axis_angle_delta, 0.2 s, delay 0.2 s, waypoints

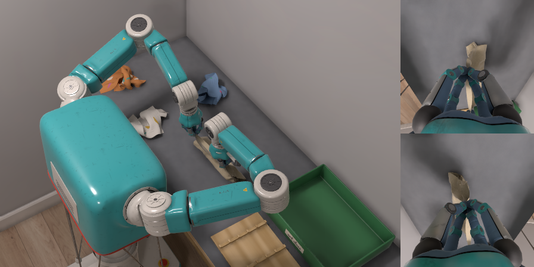R 400 -122 111, 17 1 -99, -70 70 -11, 0, tips 0 -5 124, 7 0 125, 0 6 128, -7 0 128. L 390 50 112, 17 -1 -99, 70 71 11, 0, tips 0 6 125, 7 0 124, 0 -7 125, -6 0 125. Base. Camera -270 -937 1484, 37 53 -76, 83 -55 2

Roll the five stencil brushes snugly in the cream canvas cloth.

right position: 0.4 -0.1 1.6; rotation: -0.01 -1.00 0.00 9.5; thumb: 0.0 1.9 -1.2; index: -2.8 0.0 -2.0; middle: 0.0 -3.4 -2.1; ring: 3.3 0.0 -2.2
left position: 0.7 0.0 1.6; rotation: -0.01 -1.00 0.00 9.5; thumb: 0.0 -2.0 -1.3; index: -2.6 0.0 -1.9; middle: 0.0 2.6 -1.9; ring: 2.8 0.0 -2.0
base: 0.0 0.0 0.0
